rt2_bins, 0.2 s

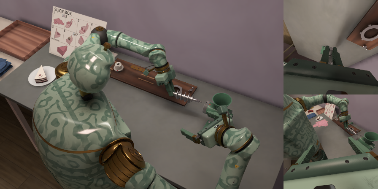R 344 -214 1245, -9 90 -43, 99 10 1, 110. L 468 144 1015, 8 -41 -91, 81 55 -18, 12. Base. Camera -89 -749 2119, 28 63 -72, 87 -49 -9

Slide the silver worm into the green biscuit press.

0 128 128 128 128 128 128 0 130 122 127 123 126 114 255 128 128 128
